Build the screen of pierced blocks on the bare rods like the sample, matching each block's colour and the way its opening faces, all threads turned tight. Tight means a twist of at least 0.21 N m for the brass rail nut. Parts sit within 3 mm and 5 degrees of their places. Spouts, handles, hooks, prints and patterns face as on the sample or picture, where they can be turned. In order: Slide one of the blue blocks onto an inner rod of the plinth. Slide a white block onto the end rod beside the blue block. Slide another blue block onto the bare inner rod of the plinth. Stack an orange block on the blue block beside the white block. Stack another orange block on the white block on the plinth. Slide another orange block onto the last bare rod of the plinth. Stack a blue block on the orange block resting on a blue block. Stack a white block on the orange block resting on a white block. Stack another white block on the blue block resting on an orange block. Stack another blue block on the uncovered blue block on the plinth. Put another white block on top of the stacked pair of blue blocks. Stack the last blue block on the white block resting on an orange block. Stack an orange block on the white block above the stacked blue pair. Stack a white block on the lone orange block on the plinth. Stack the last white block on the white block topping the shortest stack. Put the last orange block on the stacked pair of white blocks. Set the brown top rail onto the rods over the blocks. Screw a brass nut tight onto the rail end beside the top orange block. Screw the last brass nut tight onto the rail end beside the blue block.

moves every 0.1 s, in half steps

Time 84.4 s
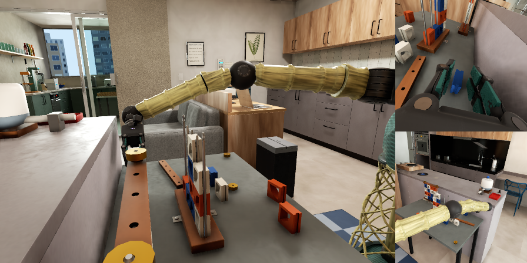C515 R446566426523547415403500474038e548503482

hold
hold
R500504500
R499502498
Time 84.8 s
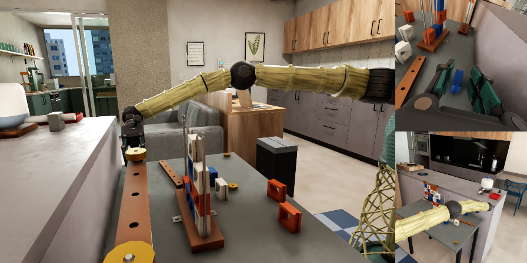C515 R446566426523547415403500474038e548504482

hold
hold
hold
hold
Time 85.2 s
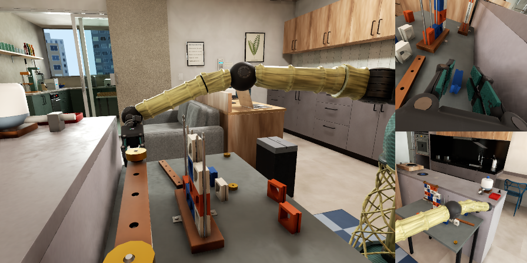C515 R446567426523547415403500474038e547504482

R502512499
R501524502500502500500
R501542502
R500548500
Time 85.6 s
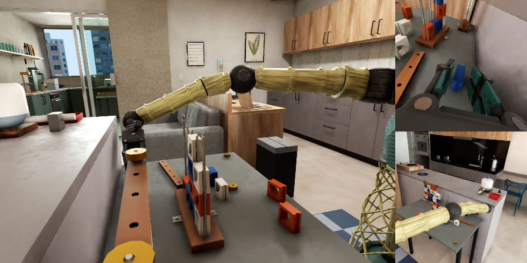C515 R446573426522547415403500475038e547507482

R501542497
R502528499500500500475
R503512501
hold
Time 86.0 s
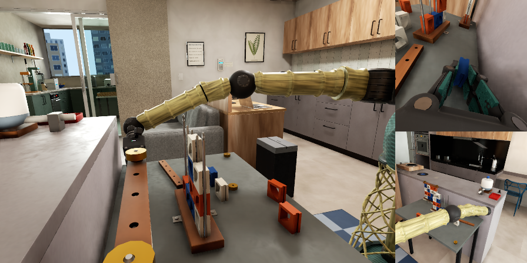C515 R446578426522547415403500475022e547512481

hold
hold
R500490500
R503476498
R514458489
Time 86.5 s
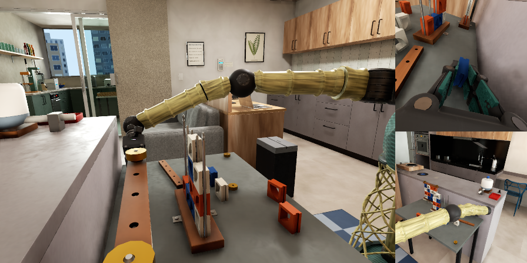C515 R446576426522547414403500475022e547510482

R524444478500498500500
R538422463498494501500
R549404451498494501500e521388525
R556394447500496500500e530380528
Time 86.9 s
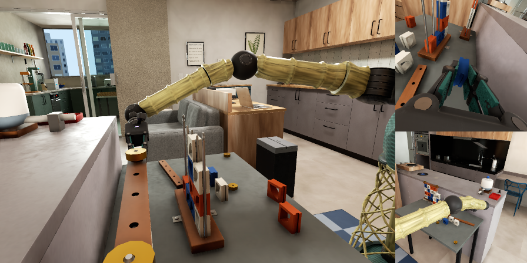C515 R452563420524546414404499473022e550490486

R557392444
R555396441503502501500
R554400436504506500500
R558404436506510501500
